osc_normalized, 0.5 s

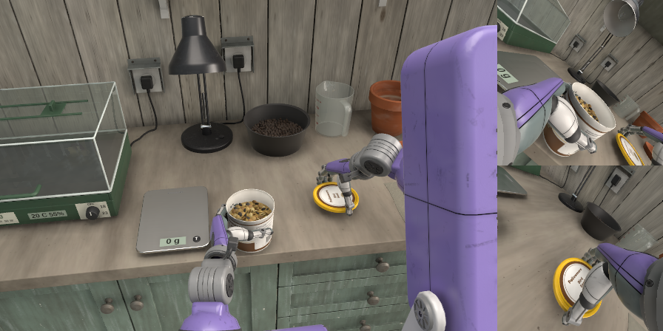R 667 -59 31, 1 2 -100, 95 30 1, 96, tips 15 -14 121, 21 111 120, 4 112 121, -12 110 120. L 579 166 65, 56 -78 -27, -81 -58 -1, 96, tips 15 6 124, 21 -107 121, 4 -105 125, -12 -104 122. Camera -70 228 707, 80 -7 -60, -11 -99 -2

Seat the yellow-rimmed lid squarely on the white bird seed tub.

[-0.164, 0.422, 0.496, 0.002, -0.004, 0.067, -1.00, 0.001, 0.014, 0.004, -0.001, -0.007, 0.006, -0.001, -0.008, 0.002, 0.000, -0.009, 0.005, 0.000, 0.000, 0.000, 0.000, 0.000, 0.000, -0.71, 0.002, 0.006, 0.000, 0.004, -0.007, -0.002, 0.001, 0.007, 0.002, 0.003, -0.006, -0.001]
